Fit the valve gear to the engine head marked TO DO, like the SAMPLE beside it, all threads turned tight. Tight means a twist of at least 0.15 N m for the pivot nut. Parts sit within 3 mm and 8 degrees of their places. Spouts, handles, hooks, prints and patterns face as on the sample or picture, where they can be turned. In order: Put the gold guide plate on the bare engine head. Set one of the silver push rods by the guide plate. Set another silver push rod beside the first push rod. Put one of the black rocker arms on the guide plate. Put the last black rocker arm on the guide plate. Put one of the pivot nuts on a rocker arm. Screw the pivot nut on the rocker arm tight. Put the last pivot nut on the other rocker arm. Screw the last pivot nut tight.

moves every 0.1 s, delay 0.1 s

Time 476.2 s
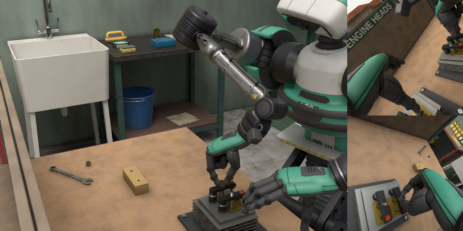C522 R523637467500600500408500539001t510534623i517556625m507545563r490543556l478542551e509555525 L543624414466594505591535478096t515512623i521394624m504394625r487393622l472396602e640639428

R501499500500507500500t517536481
R502499501500506500500
R502499501500506500500
R501499501500506500500t518537480
hold
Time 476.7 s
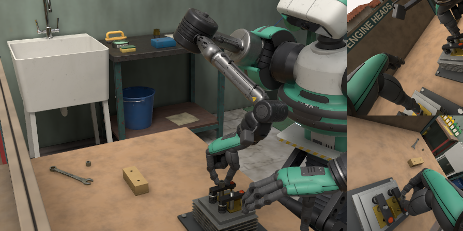C522 R523637468500600500413500549001t510534623i517555625m507545563r490543556l478542551e510556524 L543624414466594505591535478096t515512623i521394624m504394625r487393622l472396602e640639428

hold
Rt515529488i504474487
Rt506510498i501491497
Rt500499500i500501500
Rt500499500
R501499500t501498499i500501499
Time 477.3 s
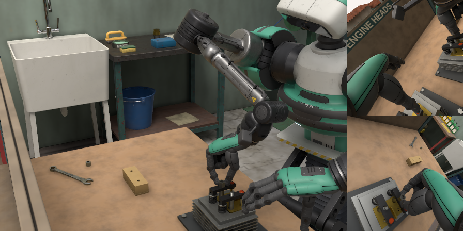C522 R523637468500600500414500551004t509533624i517558626m507545563r490543556l478542551e510556524 L543624414466594505591535478096t515512623i521394624m504394625r487393622l472396602e640639428

Rt501498499i500501499
Rt501495500i499505500m500500502r500499501l500499501
Rt503496501i498507500m500499506r500499502
Rt504497501r500498506l500499504
Rm499500505r500499504
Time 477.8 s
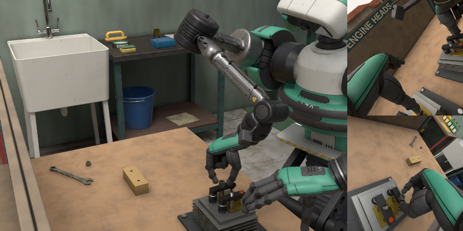C522 R523637468500600500414500551012t512528624i516565625m507544567r490542558l478541552e510556524 L543624414466594505591535478096t515512623i521394624m504394625r487393622l472396602e640639428

R500499500t502500501i499500500m499501504r500497504l501499506
R500495500r500498503e502495501
R500491501m500500502r500499503l501499504
R497486503500498500500m500500502
R493484506500496500500t501499500i500501500m500500502r500501501
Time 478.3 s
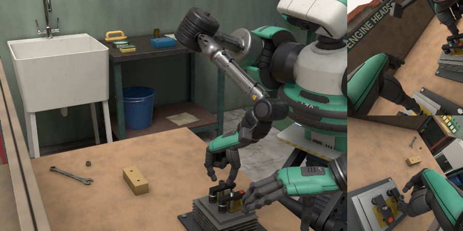C522 R523635468500600500414500551013t514527625i515566625m506544572r490539564l479539559e510554525 L543624414466594505591535478096t515512623i521394624m504394625r487393622l472396602e640639428

R484484512500491500500m500500502r500501501
R476489519500487500500r500501501
R466497527500482500500e481493546
R459504532500478500500r500500501e480497555
R456509535501476500500e480502563
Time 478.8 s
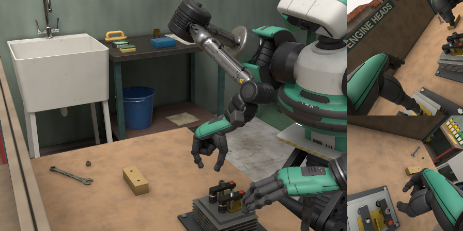C522 R514630475500600500406500535014t515526625i515567625m506544574r490540565l479539559e505551538 L543624414466594505591535478096t515512623i521394624m504394625r487393622l472396602e640639428

R456512536501476500500e483509567
R456513535500475500500e486521572
R457514535500475500500e489536577
R456514535500475501500e496549579
R455514536500476501500e507551577 Le502498499
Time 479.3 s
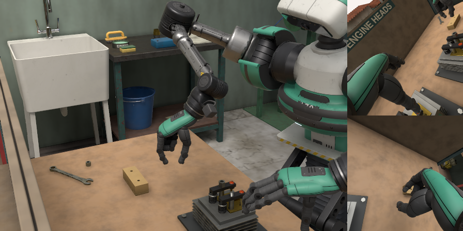C522 R490636494501600500401501488014t515526625i515567625m506544574r490540566l479539560e497564581 L543624414466594506591535478096t515512623i521394624m504394625r487393622l472396602e640639428

R455514536500476501500e516546571
R455513536500476501500
R456514536500476500500
R455513536500475500500
R455514536500475500500
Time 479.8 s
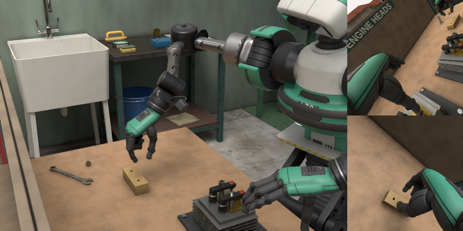C522 R467643512501600500415501448014t515526625i515567625m506544574r490540566l479539560e508582609 L543624414466594505591535478096t515512623i521394624m504394625r487393622l472396602e641639428

R455514536500475500500
R455513535500475501500
R455513535500475501500
R456513535500475501500
R456513535500475501500
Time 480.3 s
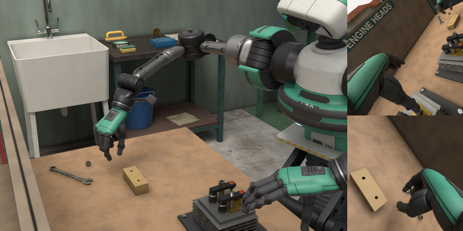C522 R445650531501600501444501417014t515526625i515567625m506544574r490540566l479539560e510585612 L543624414466594505591535478096t515512623i521394624m504394625r487393622l472396602e641639428

R458514533500476501500
R462515530500478500500
R470515523499483501500
R478515516499488501500
R487513509500493501500
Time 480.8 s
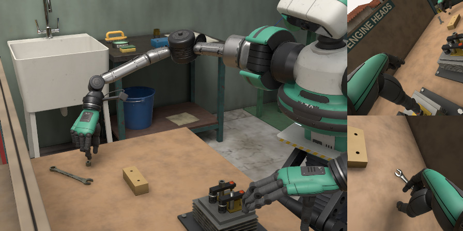C522 R426658545501600500477500403014t515526625i515567625m506544574r490540566l479539560e501585599 L543624414466594505591535478096t515512623i521394624m504394625r487393622l472396602e641639428

R495510504
R499505502
hold
hold
hold
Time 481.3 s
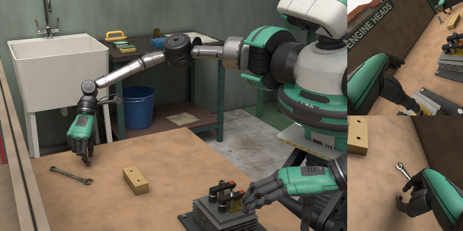C522 R424662547500600500481500402014t515526625i515567625m506544574r490540566l479539560e500587597 L543624414466594505591535478096t515512623i521394624m504394625r487393622l472396602e641639428

R500501500500506500500
R500501500500512500500
R500501500500515500500
R500501500500516500500
R500502499500516500500
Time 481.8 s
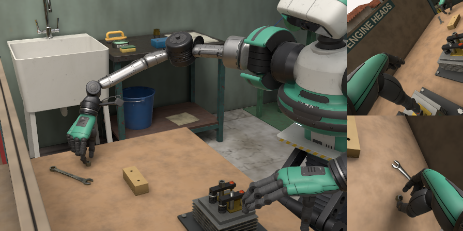C522 R424662547501600500463501407014t515526625i515567625m506544574r490540566l479539560e502586601 L543624414466594505591535478096t515512623i521394624m504394625r487393622l472396602e641639428

R500501500500516501500
R500501500500515501500
R500502500500515500500
R500505500500510500500
R500507500t500504500i500497500
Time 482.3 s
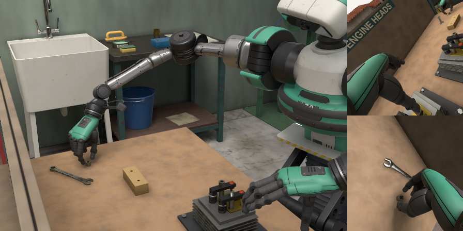C522 R424664547500600500441500419014t515526625i515567625m506544574r490540566l479539560e505585605 L543624414466594505591535478096t515512623i521394624m504394625r487393622l472396602e641639428

R500507500t500506500i500495500
R500505500i500495500
Rt500505500i501495500
R500500500t500505500i501495500
Rt500505500i501495500
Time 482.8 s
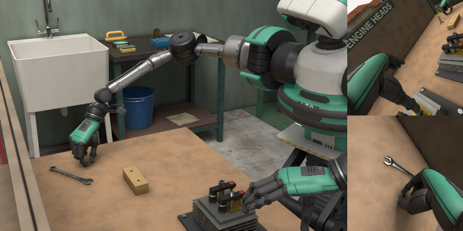C522 R424666547500600500441500419004t515534625i516561626m506544574r490540566l479539560e504586604 L543624414466594505591535478096t515512623i521394624m504394625r487393622l472396602e641639428

Rt500502499i500498499
Rt500506498i500494498m500500499r500500499l500500499
Rt501510496i501490496m500500497r500500497l500500497
Rt501512496i502489496l501500497
Ri502488496m500500497r500500497
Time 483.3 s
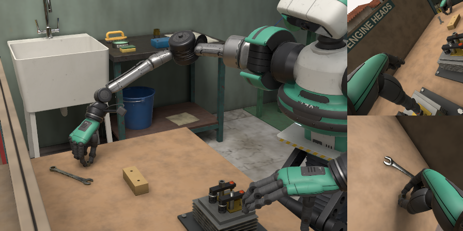C522 R424666547500600500441500419002t515535624i516559625m506544572r490540564l479539557e504586604 L543624414466594505591535478096t515512623i521394624m504394625r487393622l472396602e641639428

Ri502489497m500500497r500500497l501501498
R500497500m500500497r500500497l500500498
R500494500m500500497r500500497l500500498
R501489499m500500497r500500497l500500498
R503485498499499500500
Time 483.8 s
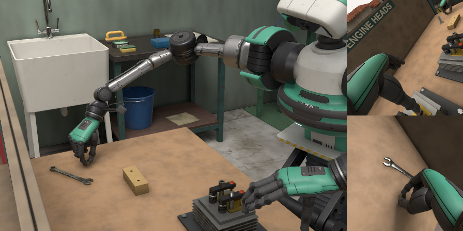C522 R424664547500600501441500419002t515535624i516559626m506544567r491540559l479539554e505585605 L543624414466594505591535478096t515512623i521394624m504394625r487393622l472396602e641639428

R509481493499497500500i501489496m500500497r500501498l500501498
R515479488500495500500
R523480481501493500500
R530481475500490500500m500501498r499501499l500501499
R536484470500488499500
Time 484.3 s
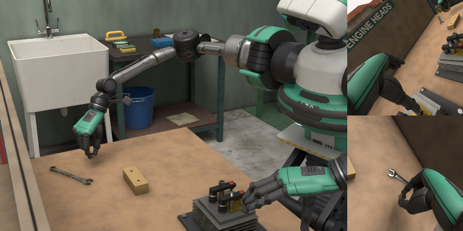C522 R432654539499600500449500414002t515535624i516559625m506545564r490541557l479541552e508585610 L543624414466594505591535478096t515512623i521394624m504394625r487393622l472396602e641639428

R541486467500487499500
R542486465500487500500r500502499l500501499
R543486464500486500500
R543486464500486499500
R543487465500486499500e494493495
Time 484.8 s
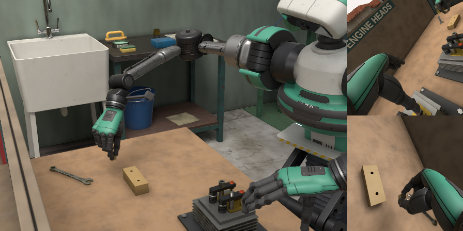C522 R453647522499600501471500404003t515535624i516559625m506545563r490543556l478542551e509584611 L543624414466594505591535478096t515512623i521394624m504394625r487393622l472396602e641639428

R543487465499486499500
R542486464499486500500
R543487465500486499500
R543487465500486499500
R543487464500486499500
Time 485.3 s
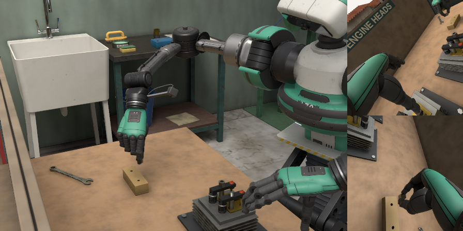C522 R475640504500600500495500400003t515535624i516559625m506545563r490543556l478542551e505581605 L543624414466594505591535478096t515512623i521394624m504394625r487393622l472396602e641639428

R543487464500487500500e487487478
R543486464499487500500e487485473
R542486465499486500500e488485472
R543486465500486499500
R543486465500487500500
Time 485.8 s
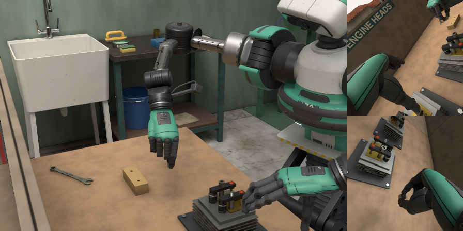C522 R496634485500600500519500402003t515535624i516559625m506545563r490543556l478542551e498574591 L543624414466594505591535478096t515512623i521394624m504394625r487393622l472396602e641638428

R543488465500487500500
R543489465499486500500e491487460
R543491465499486499500e494487457
R541493465499487500500
R537499469500488500500
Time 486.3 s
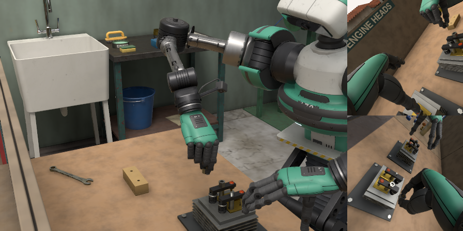C522 R518629467500600500542500409003t515535624i516559625m506545563r490543556l478542551e494568570 L543624414466594505591535478096t515512623i521394624m504394625r487393622l472396602e641639428

R532504474500490500500
R524507481499493499500
R516508487499495499500
R508508493499497500500e501500489
R503507497
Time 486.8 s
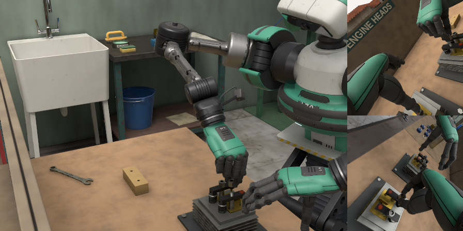C522 R529632458500600500553500415003t515535624i516559625m506545563r490543556l478542551e494569557 L543624414466594505591535478096t515512623i521394624m504394625r487393622l472396602e641639428

hold
R500502501
R500500501
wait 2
R500501499
R499503497
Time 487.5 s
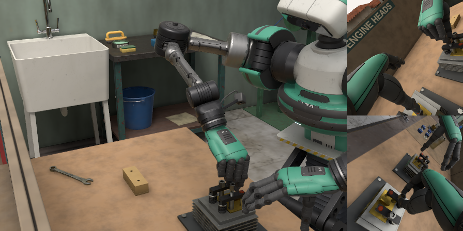C522 R529633458500600500553500415003t515535624i516559625m506545563r490543556l478542551e494569557 L543624414466594505591535478096t515512623i521394624m504394625r487393622l472396602e641639428

hold
R500501499
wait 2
R500500500
R500502500
R500504500
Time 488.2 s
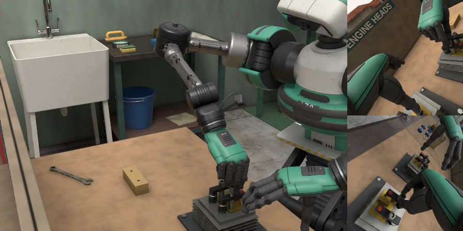C522 R529634457500600500553500415003t515535624i516559625m506545563r490543556l478542551e494569556 L543624414466594505591535478096t515512623i521394624m504394625r487393622l472396602e641639428

R500505501
hold
R501501500
hold
hold
R501500500501508500500
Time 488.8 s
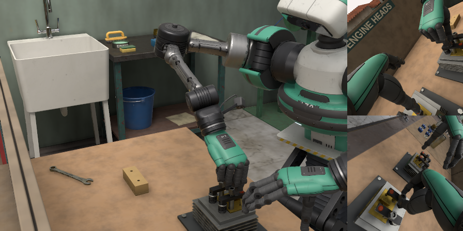C522 R529636457500600499553500415003t515534624i516559625m506545563r490543556l478542551e494570556 L543624414466594505591535478096t515512623i521394624m504394625r487393622l472396602e641639428

R501500500501516500500e504481501
R500500500500525500500t503512497e509468500
R500500500500531500500
R500501500500535500500e509477495
R500501500500537500500
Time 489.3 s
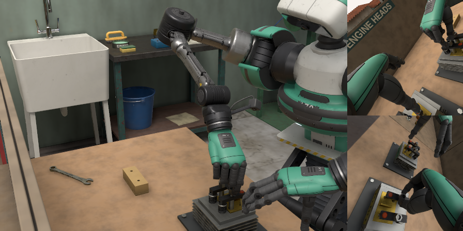C522 R529636457500600501512501401003t514534625i516559625m506545563r490543556l478542551e497557555 L543624414466594505591535478096t515512623i521394624m504394625r487393622l472396602e641639428

R500500501500539500500
R500501501500543500500
R499501500500547500500
R499501500500551500500e513494463
R500500501500552500500
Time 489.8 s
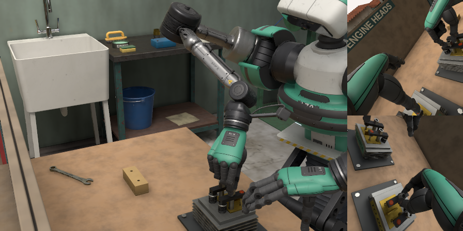C522 R528636457501600500440501420002t516535625i516559625m506545563r490543556l478542551e501554545 L543624414466594505591535478096t515512623i521394624m504394625r487393622l472396602e641639428

R500500501500552501500
R500501501501552501500e521501456
R500501501501552500500
R500501502500552500500e520508463
R500501502500552500500
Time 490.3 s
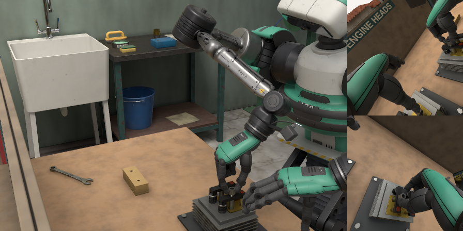C522 R528636457500600499400500497003t516535625i516559625m506545563r490543556l478542551e510555524 L543624414466594505591535478096t515512623i521394624m504394625r487393622l472396602e641639428

R501501502501552500500e517512472
R501501502501546499500t500506498i501495498
R500501502501536500500t499500500i500501500
R500501502500523500500t499499500
R500500501t500499500i500502500
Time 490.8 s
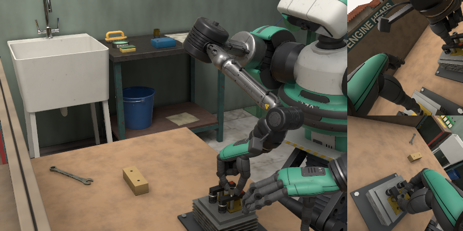C522 R528636458499600500422499563005t516532625i516560625m506545563r490543556l478542551e516561514 L543624414466594505591535478096t515512623i521394624m504394625r487393622l472396602e641639428

Rt500499500i499502500
R500500500500500499500t500498499i499503500
R500500500t499494499i499505500m500498503r500499504l500498503
Rt499495499m500499504l500499503
Rt499497500m500499507r500497504l501498506
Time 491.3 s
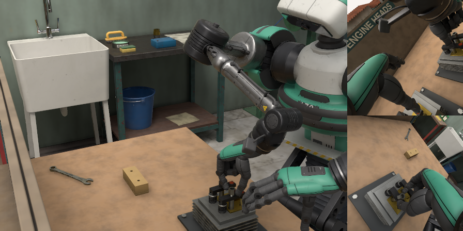C522 R529636458500600500424500565013t516527624i515565625m506544565r490542559l478541553e516562514 L543624414466594505591535478096t515512623i521394624m504394625r487393622l472396602e641639428

R500499500500496500500r500499505l501499503
R499499499500489500500m500500503r500499505l500500502
R499499498500477500500t500501500m500500502r500500504l500500502
R499499499500461500500m500500502e491486517
R500498500500449500500m500500502
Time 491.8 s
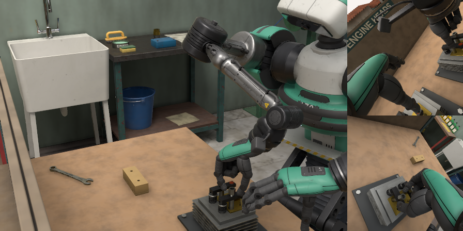C522 R528636457500600500407500538013t515527624i515566625m507543571r490540565l478540558e514559517 L543624414466594505591535478096t515512623i521394624m504394625r487393622l472396602e641639428

R500497500500444500500m500500502r500500501l500500501e482483533
R500498500500444500500m500500502l500500501
R499499500499444500500m500500502e478493542
R500500500499444500500
R500500499500443500500l501499501e478502548
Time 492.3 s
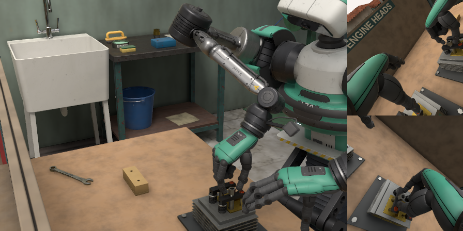C522 R528636457500600500417500444013t515527624i515566625m507543574r490540566l478540559e504554536 L543624414466594505591535478096t515512623i521394624m504394625r487393622l472396602e641639428

R500500499500444500500
R500500500500445500500e485508541
R500500501500449499500e491504532
R500499500500455499500e496501520
R499499499499461499500
